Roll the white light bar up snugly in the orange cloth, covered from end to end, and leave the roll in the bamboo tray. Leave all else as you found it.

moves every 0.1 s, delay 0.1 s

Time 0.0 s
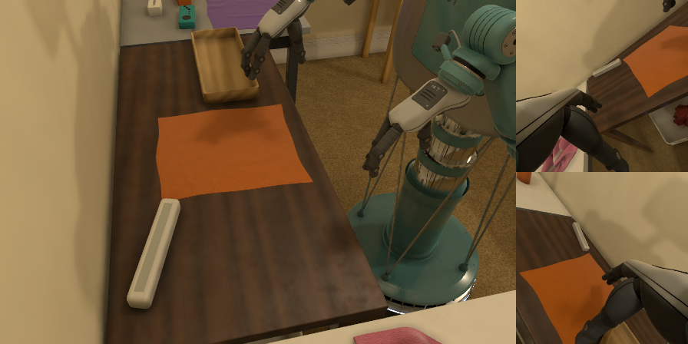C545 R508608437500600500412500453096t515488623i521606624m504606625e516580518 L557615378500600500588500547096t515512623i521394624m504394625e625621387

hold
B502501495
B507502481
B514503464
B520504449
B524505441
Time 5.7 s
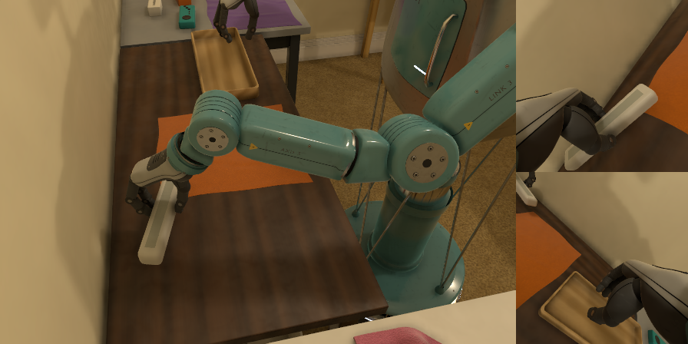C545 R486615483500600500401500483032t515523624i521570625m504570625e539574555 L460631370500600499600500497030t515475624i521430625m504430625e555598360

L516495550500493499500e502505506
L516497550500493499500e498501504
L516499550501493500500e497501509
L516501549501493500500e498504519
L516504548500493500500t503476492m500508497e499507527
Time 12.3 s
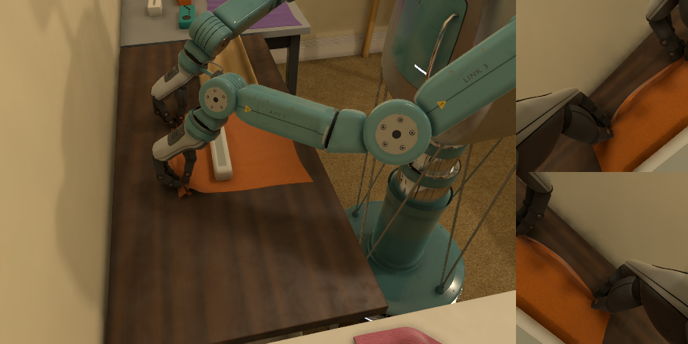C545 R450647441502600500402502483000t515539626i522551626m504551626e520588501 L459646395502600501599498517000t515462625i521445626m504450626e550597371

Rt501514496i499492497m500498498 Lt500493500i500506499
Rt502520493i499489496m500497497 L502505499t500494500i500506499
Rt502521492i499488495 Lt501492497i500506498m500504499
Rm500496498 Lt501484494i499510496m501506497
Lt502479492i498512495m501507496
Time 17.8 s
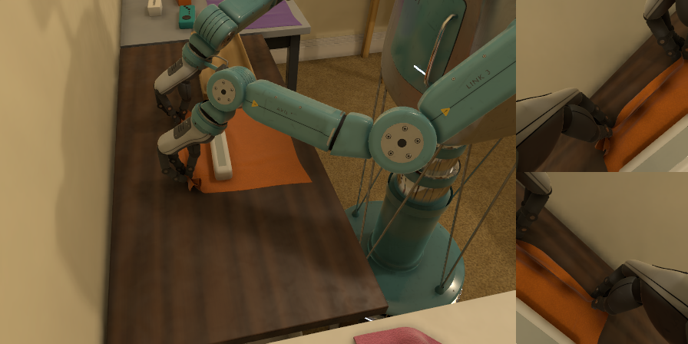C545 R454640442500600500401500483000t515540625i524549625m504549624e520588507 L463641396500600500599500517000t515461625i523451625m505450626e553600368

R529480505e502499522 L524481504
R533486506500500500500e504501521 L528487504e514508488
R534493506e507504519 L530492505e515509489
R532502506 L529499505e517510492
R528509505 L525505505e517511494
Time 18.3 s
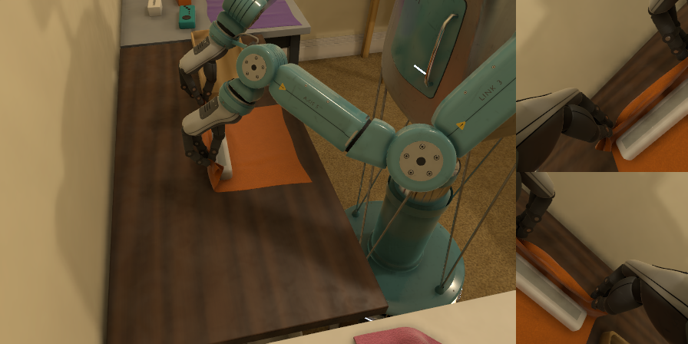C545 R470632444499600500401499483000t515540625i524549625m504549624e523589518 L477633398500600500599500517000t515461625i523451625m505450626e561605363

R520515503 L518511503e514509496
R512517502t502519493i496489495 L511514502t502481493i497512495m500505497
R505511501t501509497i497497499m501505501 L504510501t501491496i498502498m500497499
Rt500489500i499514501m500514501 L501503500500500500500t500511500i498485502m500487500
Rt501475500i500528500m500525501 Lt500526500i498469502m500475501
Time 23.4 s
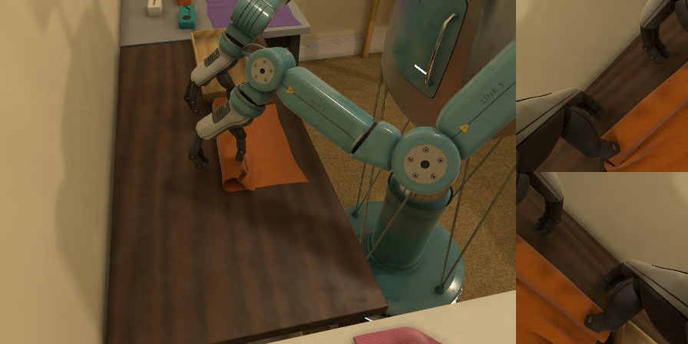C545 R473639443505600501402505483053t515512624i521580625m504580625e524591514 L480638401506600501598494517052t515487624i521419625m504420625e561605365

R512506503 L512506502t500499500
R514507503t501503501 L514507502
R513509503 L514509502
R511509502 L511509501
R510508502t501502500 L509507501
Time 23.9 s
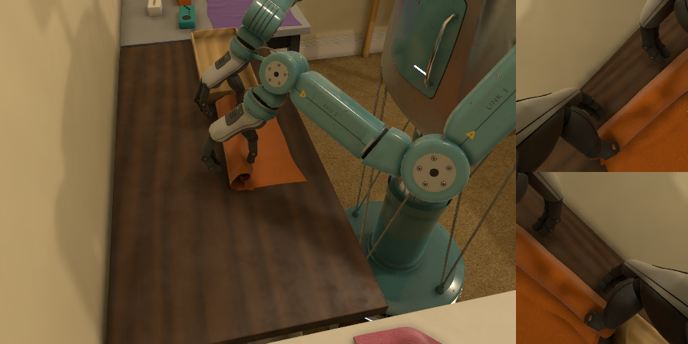C545 R480642444505600501402505483050t515515625i521580625m504580625e527594517 L487642402506600501598494517052t515487624i521419625m504420625e566609363

R508506502t501501500 L508505501
R505496501t500499500e498497503 L505496501
R501486500 L501486500t500501500
R492485499t499498500 L492485499
R485491498 L485492498
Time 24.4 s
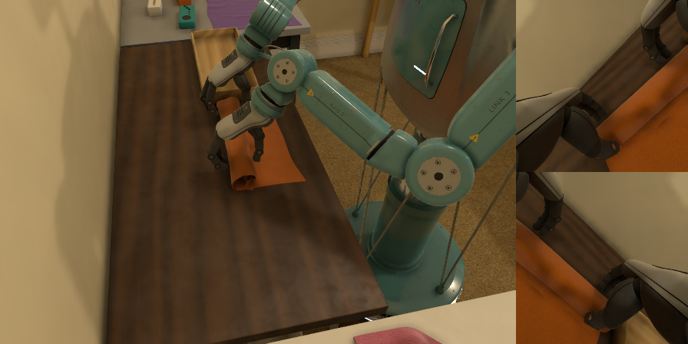C545 R481639444505600501402505483051t516514625i521580625m504580625e526593518 L488638402505600501598495517052t515487624i521419625m504420625e566609363

R487503497 L487503498
R494511499 L495511499
R504510500 L504510501
R511505502t500501499 L511505502t500498500
R514505503 L514505502t501498500
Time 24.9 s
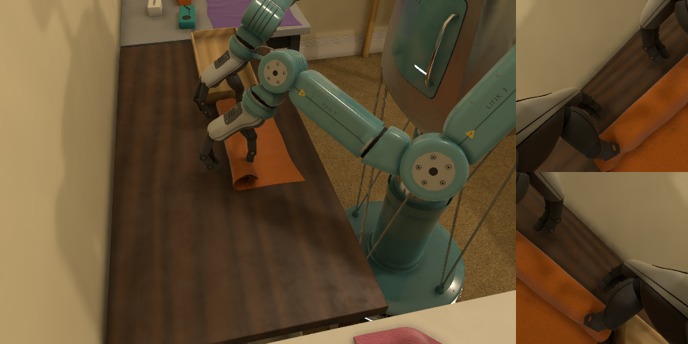C545 R479640444505600501402505483052t514513624i521580625m504580625e526593517 L486640402505600501598495517053t514487624i521419625m504420625e566608364

R514506503 L514507502
R511507502t501500500 L512508501
R509507502 L510508501
R508507502 L508508501
R507504501 L507505501t501498500
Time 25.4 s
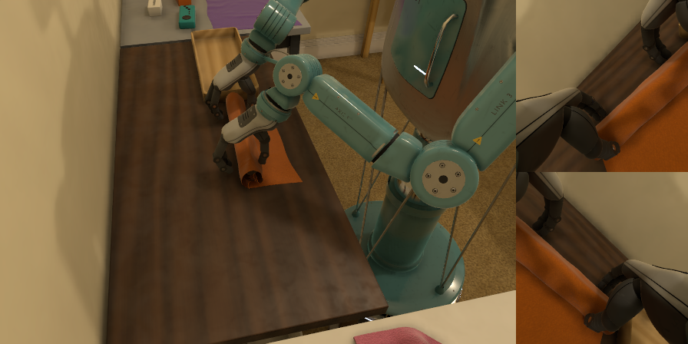C545 R485644445505600501402505483052t515513624i521580625m504580625e529596520 L492643403506600501598494517052t515487624i521419625m504420625e570611363

R504491500 L504491500
R500478500e493491501 L500478500
R492478499e491489498 L492478499t499500500
R486489498e492492495 L485488498
R487503497 L487503498
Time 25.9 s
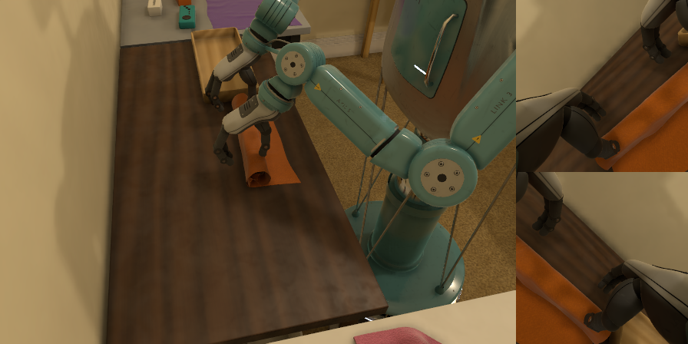C545 R483637445505600501402505483052t515513624i521580625m504580625e526593519 L490636402505600501598495517051t515486624i521419625m504420625e567609363

R494511498 L495512499t500501500
R505509501 L505510501
R512506503 L512506502
R515507503t500500501 L515507502
R516509503t500498501 L516509502
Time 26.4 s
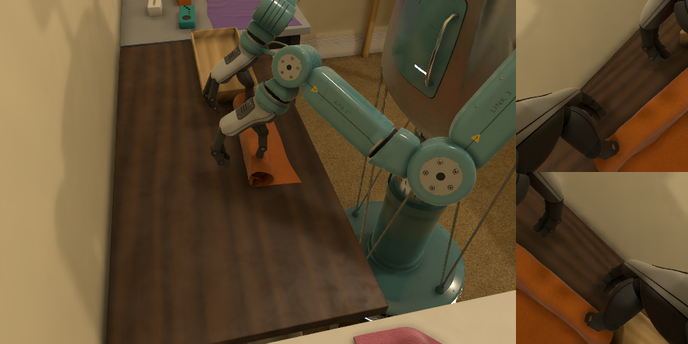C545 R485638445505600500402505483050t515515624i521580625m504580625e527594520 L492638403505600501598495517051t515485624i521419625m504420625e569610363

R515512504 L516512502t501502501
R512514504t501499501 L513514501t501502501e512504494
R509516503 L509515500
R507510501t501502500 L507509501t501498500
R506495501 L506495501t500499500
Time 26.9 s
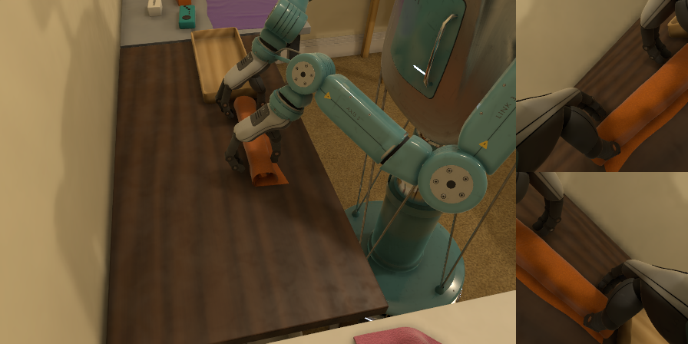C545 R490643446505600501402506483053t515512625i521580625m504580625e530596521 L498643404506600501598494517054t515488625i521419625m504420625e573612361

R503484500t500498500i500503500m500504500 L504484499t500499500
R501480496t500495500i500505500m500505500 L502479491500500501500
R503482490500500501500 L505478481
R505486483500500502500e492497484 L509478472500500501500
R506490477 L511478466500500502500
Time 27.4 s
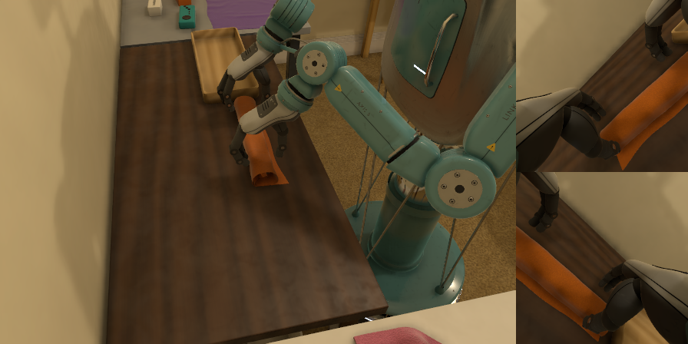C545 R493635442503600501402503483061t515509625i521585625m504585625e528595518 L501632397504600501599496517052t515487625i521419625m504420625e575611356

R505493475500500502500 L513479463
R506496474 L514480461500500501500
R506499475500500502500 L515482462499500501500
R506501477 L514485466499500501500
R504504482499501501500 L511489471
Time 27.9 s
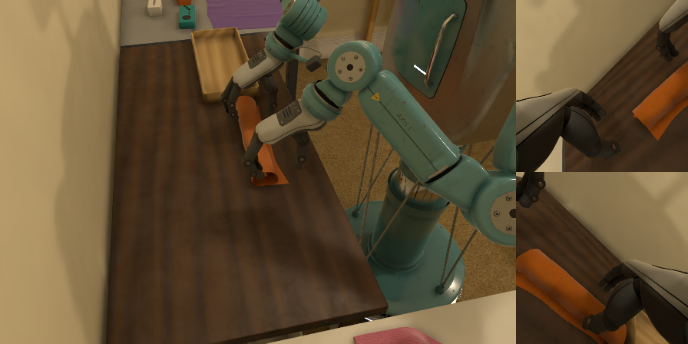C545 R496633429501600501401501483061t515508625i521585625m504585625e527596505 L508622377501600500599499516052t515487625i521419625m504420625e584606341

R503506487 L509492477500500501500
R502505493 L505495487e509493487
L502498496
hold
R500500500
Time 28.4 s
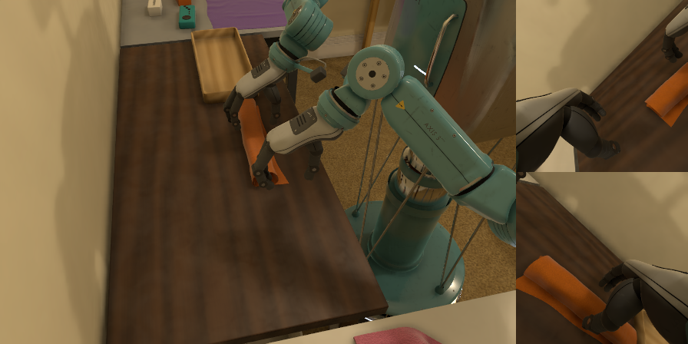C545 R497635425500600500401500484061t515508625i521585625m504585625e527597502 L511620371500600500599500516052t515487625i521419625m504420625e588603335

R500501500t500503500i500497500m500497500
R498508500500499500500t500505500i500494500m500495500
R497515501
R497519502500499500500t500501500i500499500m500499500e502502504
R498519501t500506499i500496500m500498499
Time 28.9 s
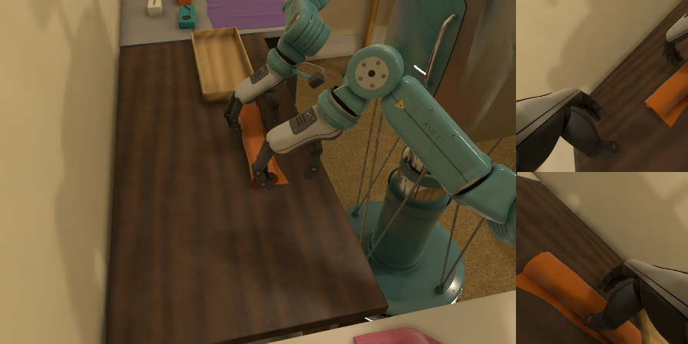C545 R496639425500600500401500483052t515512625i521580625m504580625e528598503 L511620371500600500599500516052t515487625i521419625m504420625e588603335

R499515500t500501500i500498500m500497500
R500511500t500506500i500492500m500492500
R500506500t500510500i500489500m500489500
Rt500511500i500488500m500488500
Rt500511500i500493500m500493500
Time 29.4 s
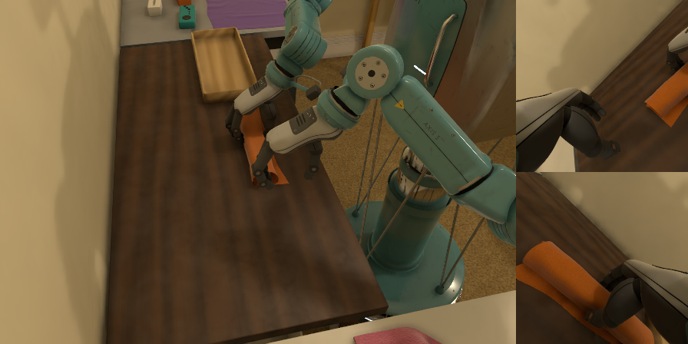C545 R495645426500600500402500482036t515519625i521571626m504571626e529600503 L511620371500600500599500516052t515487625i521419625m504420625e588603335

Rt500499500i500499500m500494500
Rt500510498i500492498m501495498
Rt501521495i499485496m501491497
Rt502531491i499480494m501489496
Rt502531491
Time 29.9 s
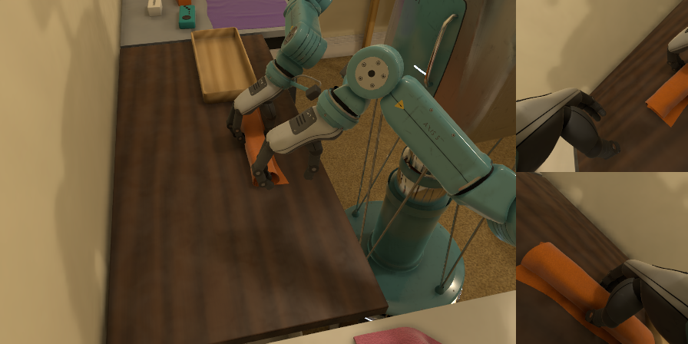C545 R495645426500600500402500482035t515519625i521569626m504569626e529600503 L511620371500600500599500516052t515487625i521419625m504420625e588603335

hold
hold
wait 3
R500490500
R500478501
R499467504
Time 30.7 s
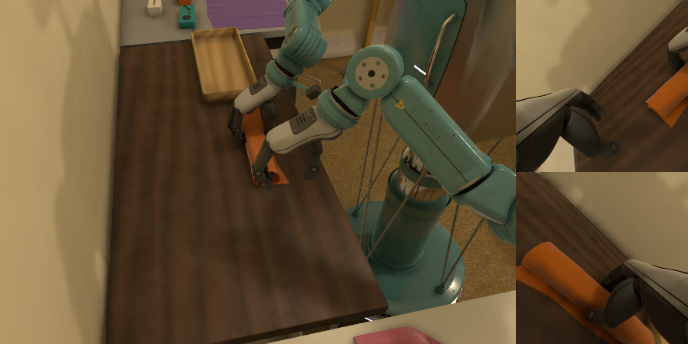C545 R495642426500600500402500482035t515519625i521569626m504569626e528599503 L511620371500600500599500516052t515487625i521419625m504420625e588603335

R499460508
R497455514e487483510
R496454521501499500500e486480516
R496458530e490482524
R495463538e494485531
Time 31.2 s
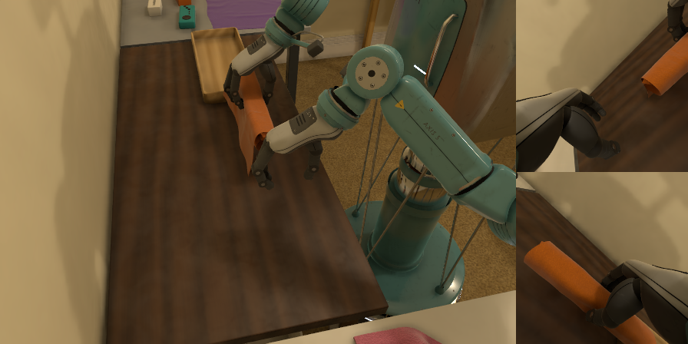C545 R494620433500600500402500481035t515519625i521569626m504569626e523590511 L511620371500600500599500516052t515487625i521419625m504420625e588603335

R493470544500500500500e499486539
R493478549500499500500e504487545 L500500500
R493486551e511487550
R492492553
R492497553
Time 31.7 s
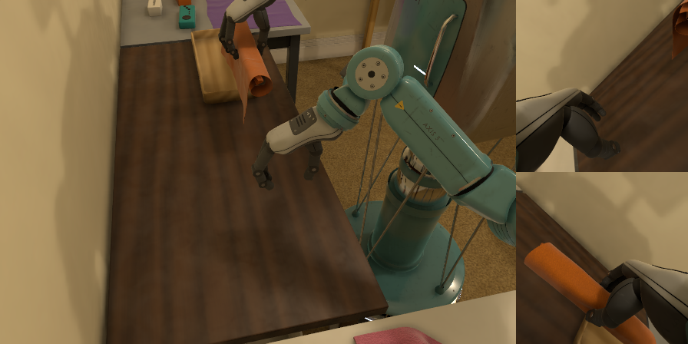C545 R491608458500600500402500480035t515519625i521569626m504569626e527583535 L511620371500600500599500516052t515487625i521419625m504420625e588603335

R493502553500499500500
R492506553
R492509553
R493512552
R493514549501499500500
